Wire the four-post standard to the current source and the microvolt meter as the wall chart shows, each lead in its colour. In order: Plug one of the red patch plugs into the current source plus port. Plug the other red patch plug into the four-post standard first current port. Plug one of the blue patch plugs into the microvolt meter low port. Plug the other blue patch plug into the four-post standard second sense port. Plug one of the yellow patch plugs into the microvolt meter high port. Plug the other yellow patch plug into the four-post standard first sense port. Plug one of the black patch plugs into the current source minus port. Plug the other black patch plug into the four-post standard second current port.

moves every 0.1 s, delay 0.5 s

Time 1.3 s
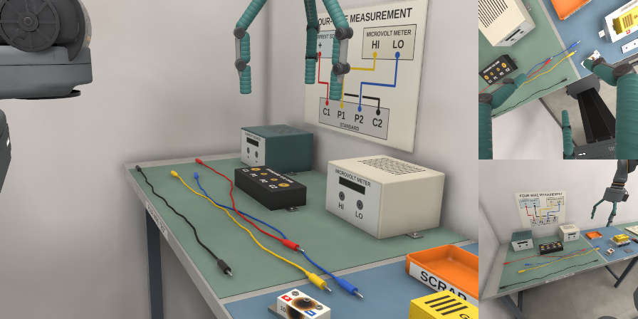C514 R522513403501600509560507420128e466423382

hold
B500501504
B500504514
B500507527
B500511539
B501514551
B501516560
B502518567
B504520571
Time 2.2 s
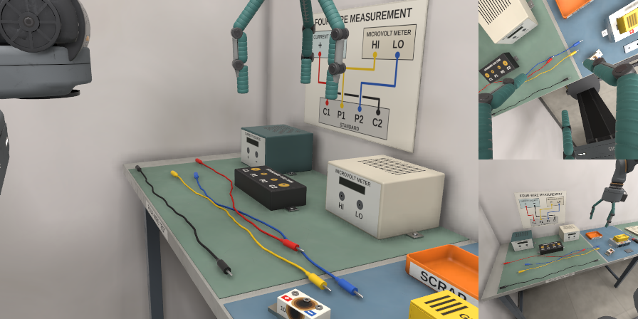C514 R520513407500600509562507422128e465423384

B504520573
B505519573
B506518569
B507517563
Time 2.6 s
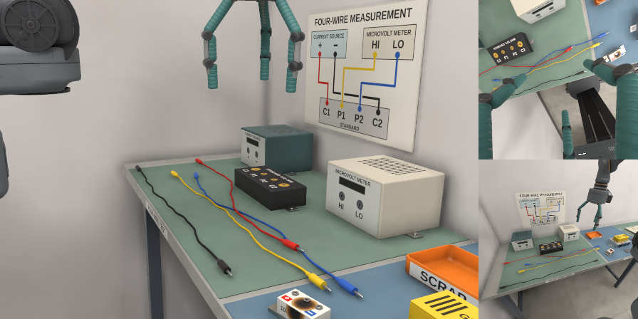C514 R506513432499600509574507433128e456423399

B507514556
B506511546
B504508534
B503504521
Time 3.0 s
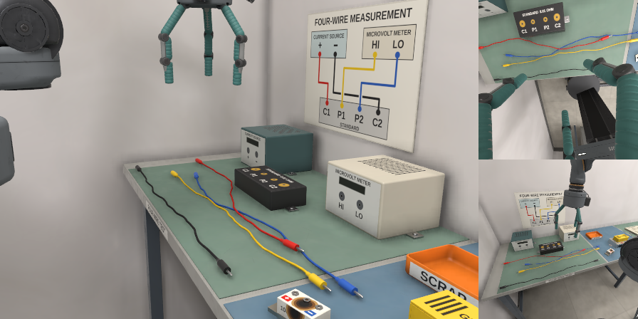C514 R481513462497600508587507451128e441423419

hold
hold
hold
hold
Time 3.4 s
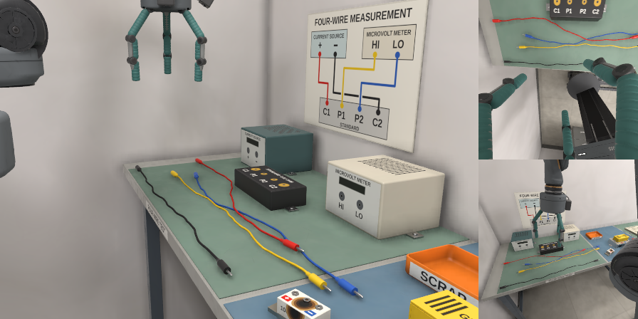C514 R463513480496600508593506465128e427423433

hold
hold
hold
hold
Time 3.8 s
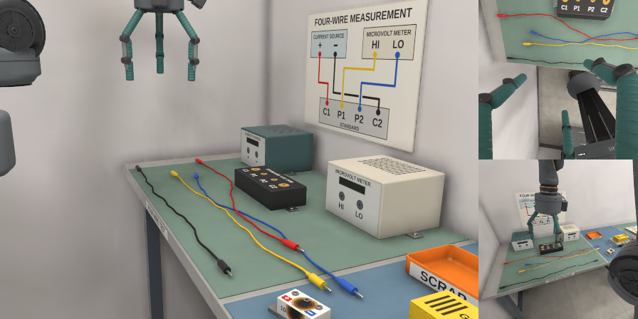C514 R459513483496600508595507468128e424423435

R500500502501498500492
R501500505502494500483
R503499510504489500500
R504498516506484501481
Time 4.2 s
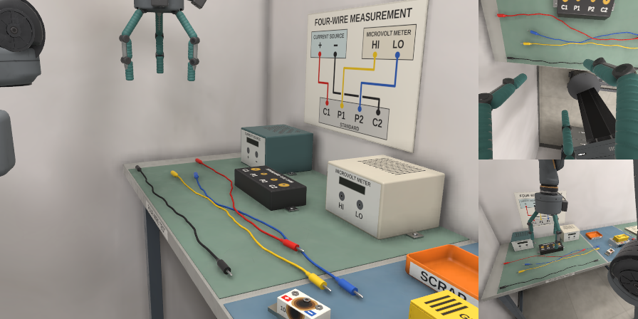C514 R459513483495600508595507468128e424423435

R505497520508481500500
R505497523509478500489
R505496524510477499500
R506497525510478498486
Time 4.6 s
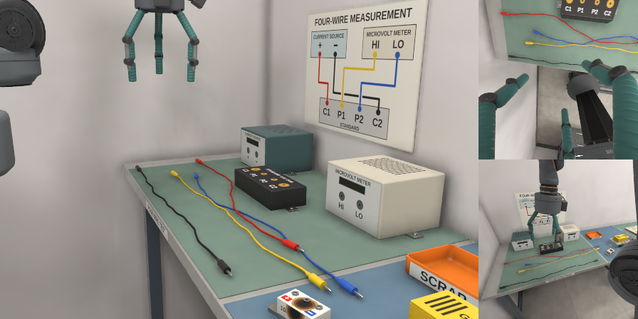C514 R459513485495599510596507475118e425423435

R506496525510478498500
R506496525511478497487
R506496525512478497500
R506495526512479496487
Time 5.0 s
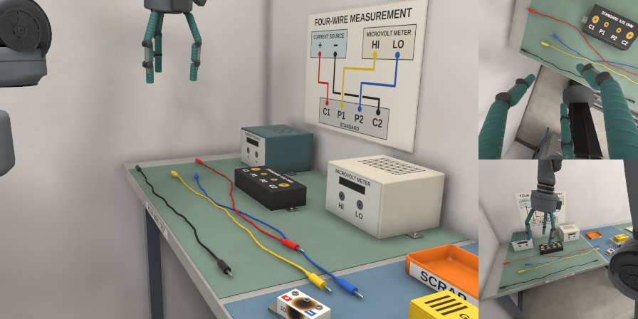C514 R461512494490598519599509507096e430424436

R507496526512479495500
R507496526512479495486
R507496526512479494500
R507496526513480493486
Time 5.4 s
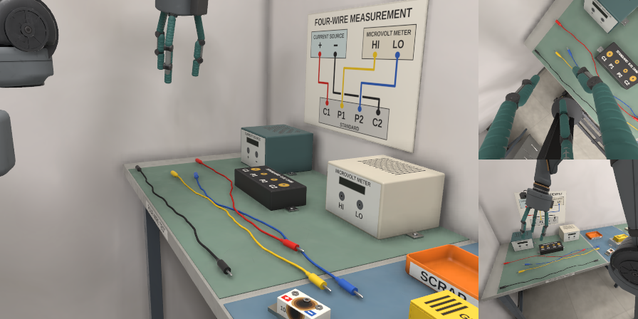C514 R464510505485594530591501541079e436426439

R506496527513480493500
R506496527513480493487
R506497527513481492500
R506497527514481491487
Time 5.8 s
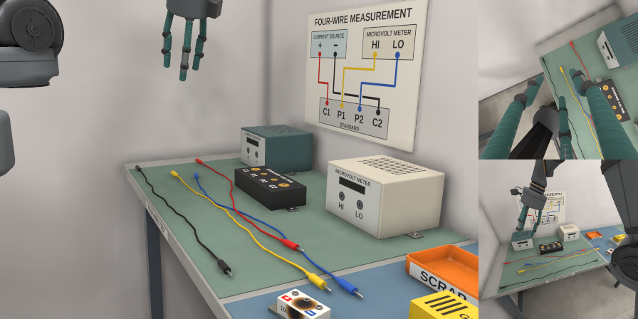C514 R466508515481590539576488564065e443429442

R506497527515481491500
R506498527515482491486
R506499528515482490500
R505499529515483489500
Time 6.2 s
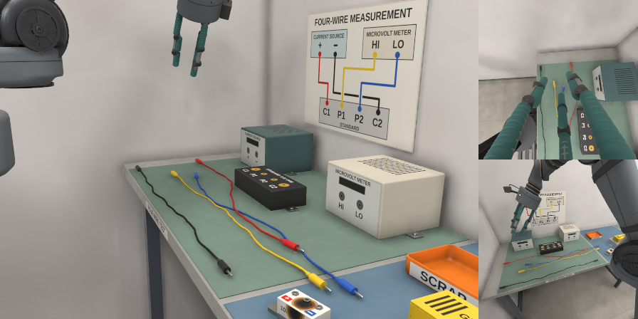C514 R469507529475583550546465581045e449434447

R505500529516483488500
R503502529516484488500
R503506528514486489500
R501509527512488491500
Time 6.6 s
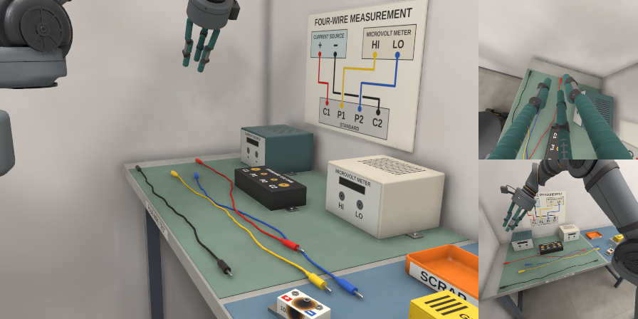C514 R472506541471575559516443580028e456440451

R499510521509493494500
R498508513505497497500
R498504506
hold
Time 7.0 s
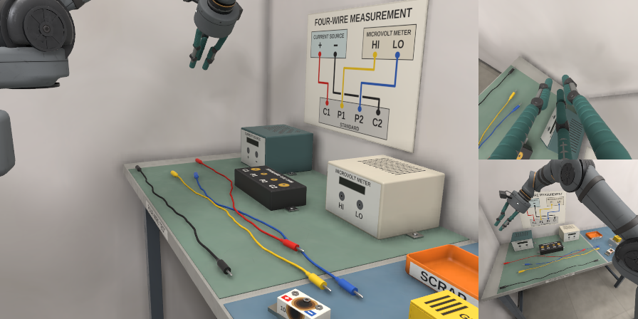C514 R473506553467566567485426565026e461450457

hold
hold
hold
R500503500
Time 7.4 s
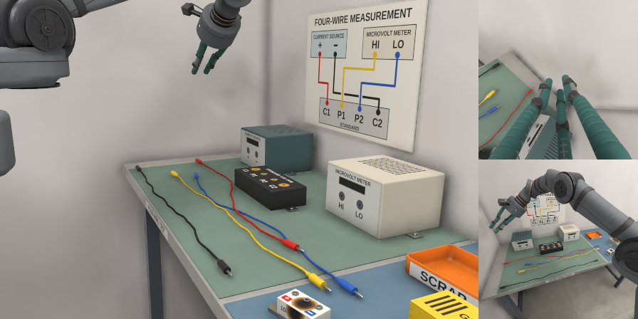C514 R473510561465562570473421555026e463459462

R500507500e500507500
R500512500e500513499
R500516500e500517499
R500519500e500519500
R500524500e500521500
R499527500e500522500
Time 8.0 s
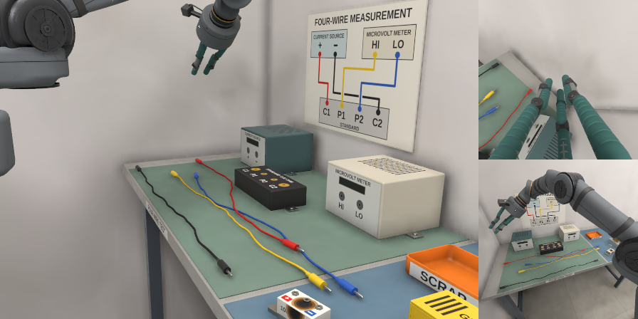C514 R473511561465561571473421555026e463459462

R500525500e500522500
R500520500e500521500
R500519500e500521500
R500520500e500521500
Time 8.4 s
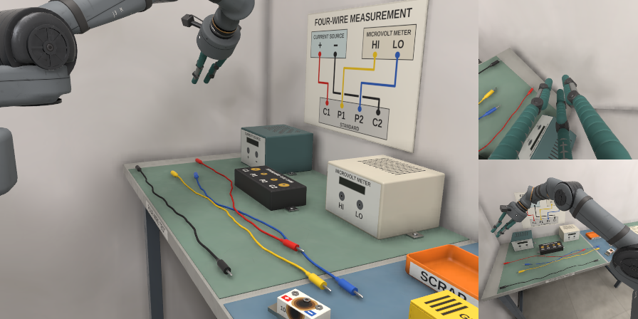C514 R473518561465561571473421555026e463467462

R500522500e500521500
R500522500e500520500
R500520500e500520500
R500520500e500520500
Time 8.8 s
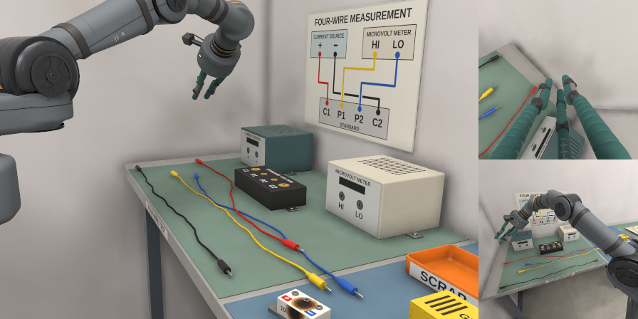C514 R473529561465561571473421555026e464476462

R500519500e500519500
R500518500e500519500
R500519500e500520500
R500520500e500520500
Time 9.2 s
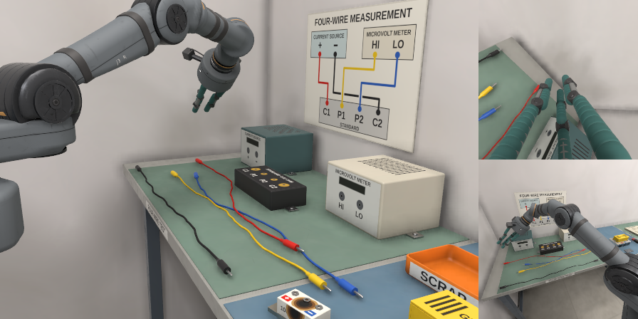C514 R473538561465561571473421555026e464486462

R500519500e500520500
R500520500e500520500
R500520500e500520500
R500520500e500520500
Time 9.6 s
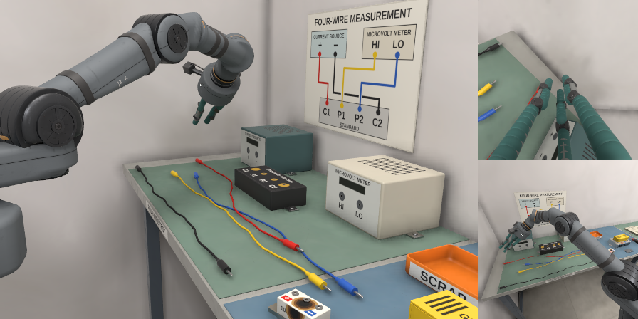C514 R473547561465561571473421555026e464494462

R500519500e500520500
R500519500e500520500
R500519500e500519500
R500518500e500518500
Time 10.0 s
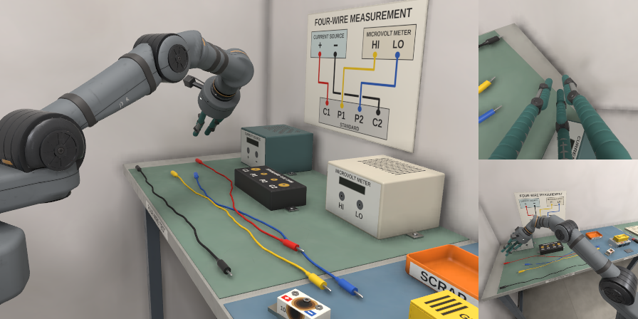C514 R473556561465561571473421555026e464503462

R500513500e499517500
R500508500e499513500
R500504500e500506500
Re500501500
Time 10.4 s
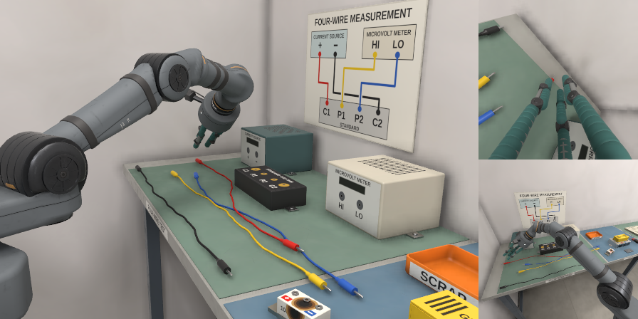C514 R473563561465561571473421555026e464512462

hold
hold
R498506504
R497511508500499500500
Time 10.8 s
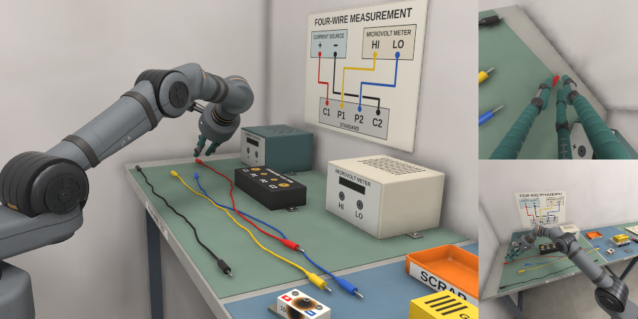C514 R473570561465561571473421555026e463519462

R496513510
R497511509
R497507506
R498505504500500499496
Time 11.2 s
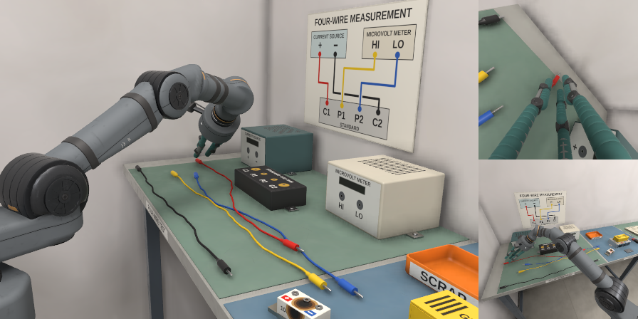C514 R473571561465561571473421555026e463520462

R499504502
R500503501
R501503500
R501503500500500500478
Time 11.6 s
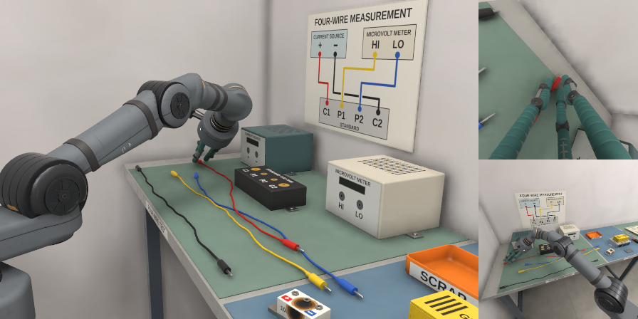C514 R471575565464562570472421555026e463525466

R501504500
R501504501
R501503501
hold
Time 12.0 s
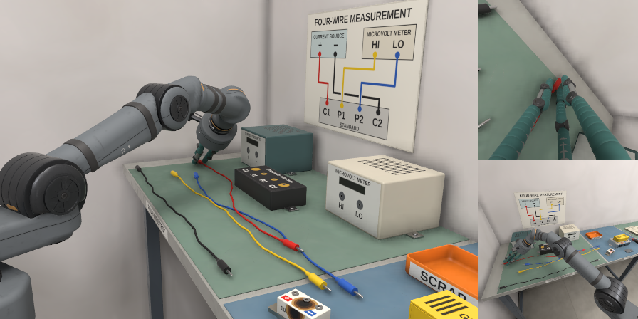C514 R471577566464562570472421555022e463526466

R501501501
R501500501
R502496500
R502490498
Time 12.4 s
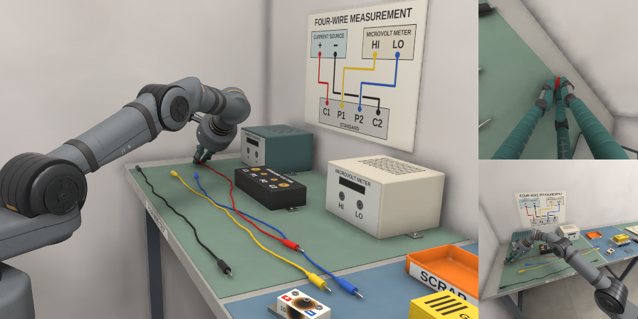C514 R471577566464561570472421555015e463526466

R502485494
R503484492
R503487493
R503491495
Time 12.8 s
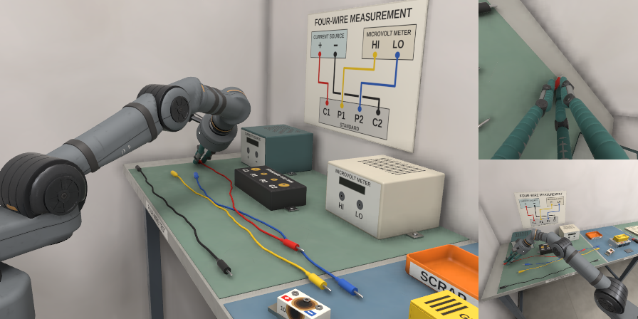C514 R471577566464562570472421555014e463527467

R501496497
hold
R500500500
hold
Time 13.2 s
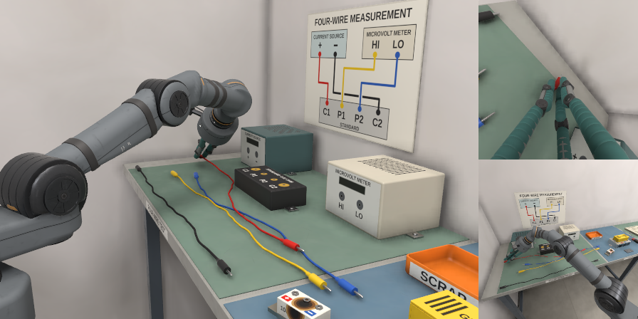C514 R472572564465562570472421555014e463523465

hold
hold
hold
hold
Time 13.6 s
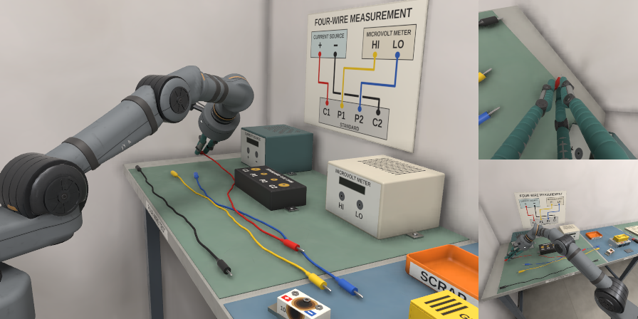C514 R473569562464562570472421555014e463522464

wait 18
R501497498499502500500
R503493496497504500500
R504492495494507500500
R505493495492511500500
R504495495490514500500
R505495494490517500500
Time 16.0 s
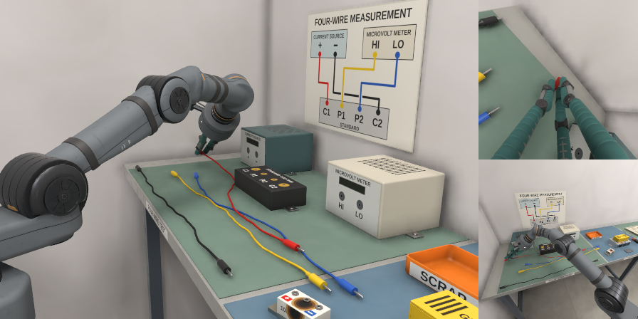C514 R473569563464562570472421555014e463522464

R506496494491518499500
R505497494491518498500
R505498495492518498500
R504499495494518498500
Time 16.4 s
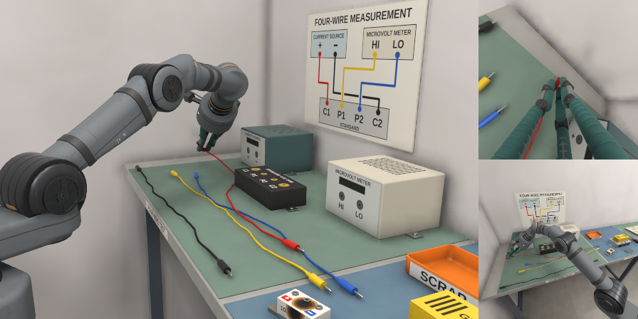C514 R475567561472567569478426564014e460516462

R505500495495518498500
R504499495496517498500
R504499496497517498500
R504500495497518497500
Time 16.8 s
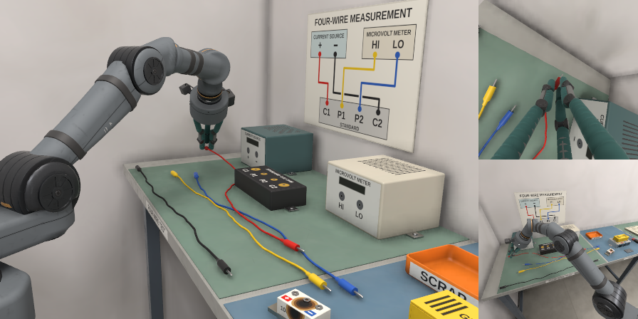C514 R477565558492578563499437578014e451508462

R504500495498518497500
R504500496499517497500
R505500496500516497500
R505501497501516496500
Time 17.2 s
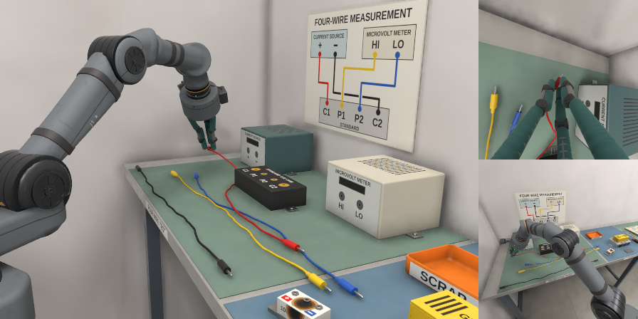C514 R479564555510582557518442580014e442503463

R504500497502516496500
R504501497502516496500
R505501497503515496500
R506501497504515495500
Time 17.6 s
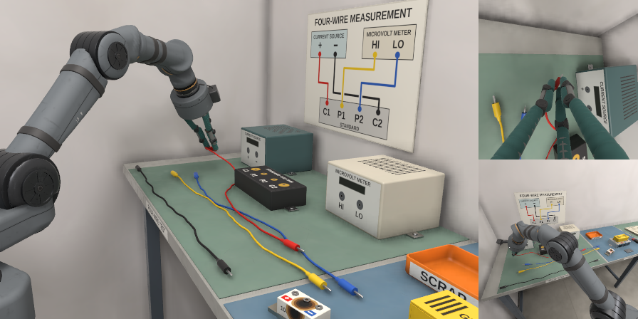C514 R481564553528582550536443574014e434501464

R506500497504515495500
R506501497505515495500
R508502498506515494500
R509501499507515494500
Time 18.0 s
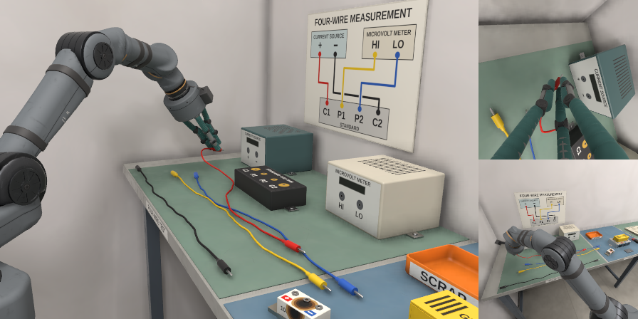C514 R483564552542579545548439563014e426501466

R511501500507513494500
R513502501506511494500
R514502503505508496500
R512502504503505498500
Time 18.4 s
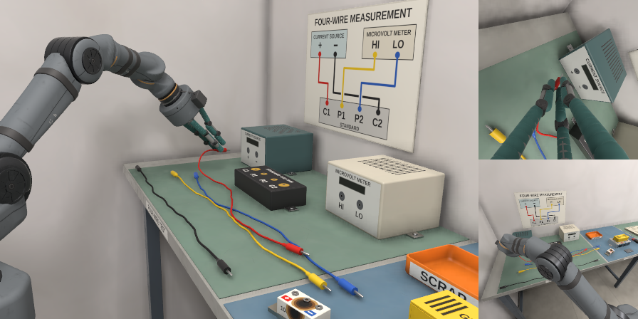C514 R486565551556573539556432547014e419503469

R508501502501502499500
hold
hold
hold
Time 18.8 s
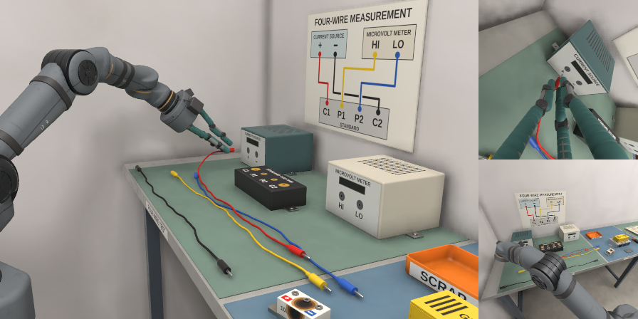C514 R491566551570564533557423529014e415509473

hold
hold
hold
hold
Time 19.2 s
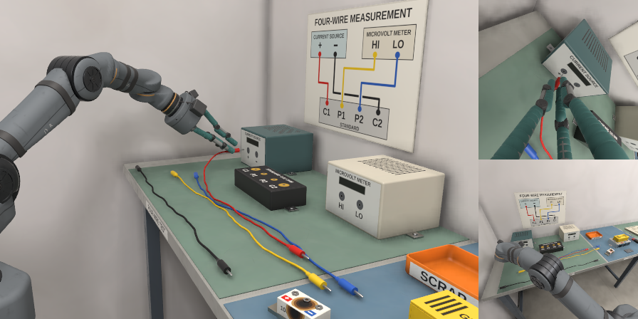C514 R494566552572561531556421524014e416513475

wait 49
R502501501
R503502502
R504502502
R504501501
R505501501
R505501502
R505500502
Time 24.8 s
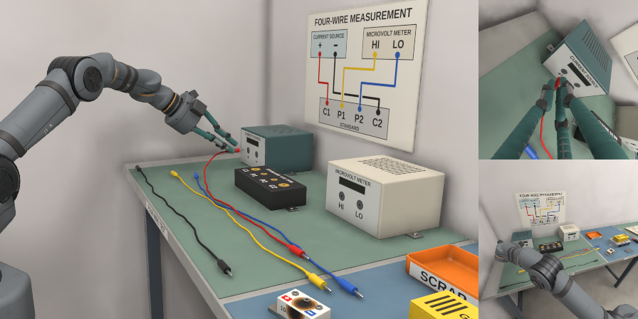C514 R495566552572561531556421524014e416513475

R504499502
R504500502
R504500502
hold
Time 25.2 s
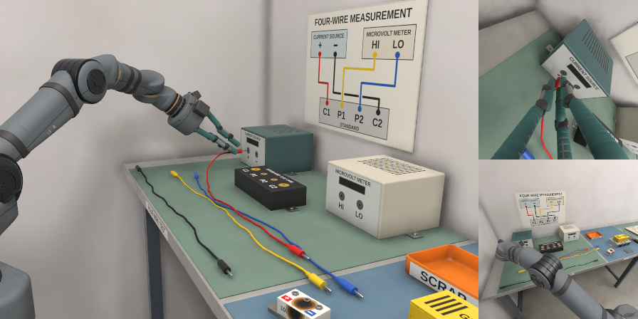C514 R496567553572561531556421524014e418514476

hold
R502500501
R506500502
R510500503
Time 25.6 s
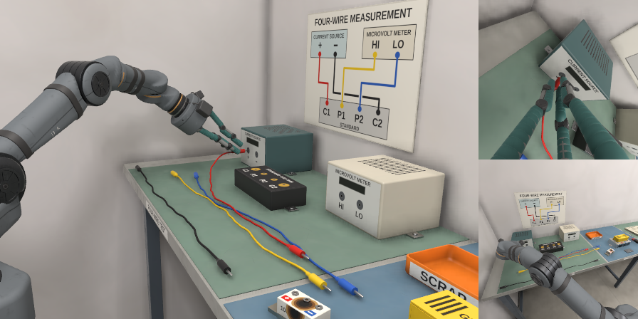C514 R498567553572561531556421524014e420515477

R513500503501500498500
R514500502
R516500501500500497500
R519500501
R521500501501500497500
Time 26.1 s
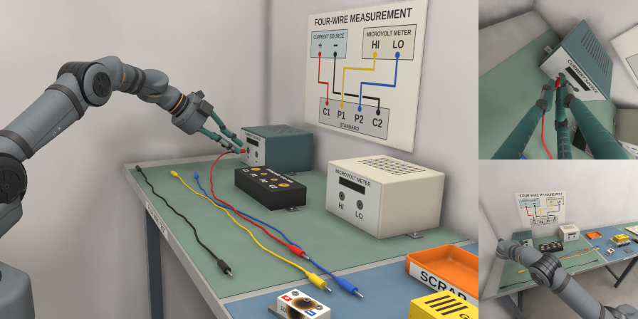C514 R499567554572562531557421525014e421516477

R519500500
R520500500
R518500500
R511500500501501498500
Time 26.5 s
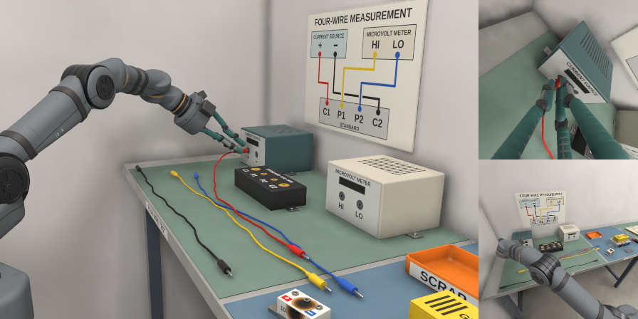C514 R500567554572561531556421525014e422517478

R504500499501501499500
R500500499501501500500
R497500499
R497500499
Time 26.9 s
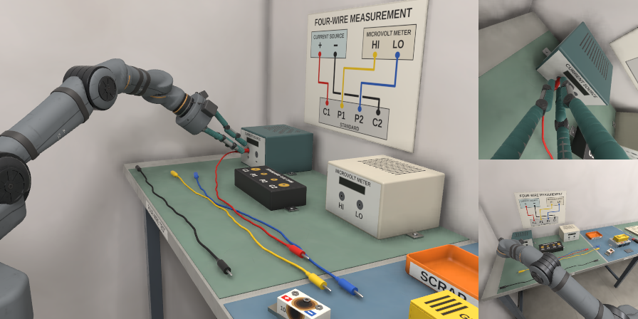C514 R501567555572561532556421525014e423518478

hold
R497500499499500501500
hold
hold
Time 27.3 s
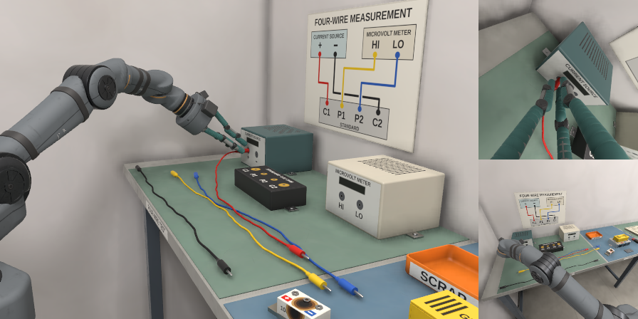C514 R501567555572561532556421525014e423517478

hold
hold
hold
hold
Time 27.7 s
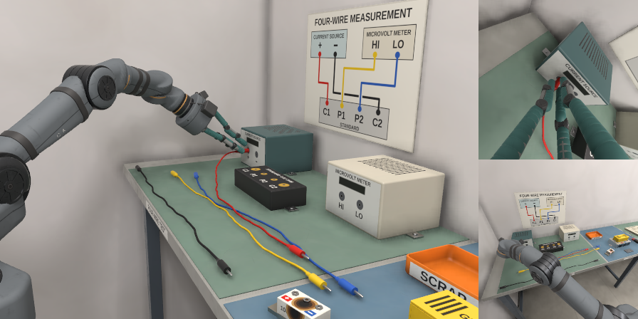C514 R501567555573561532556421524014e422517478

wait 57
R500499500500500500500
hold
hold
hold
hold
R500500500500500500512
hold
hold
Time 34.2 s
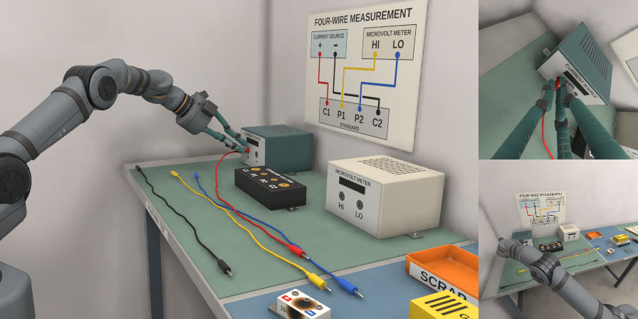C514 R501567555572561532556421525014e423518478

hold
hold
hold
hold
hold
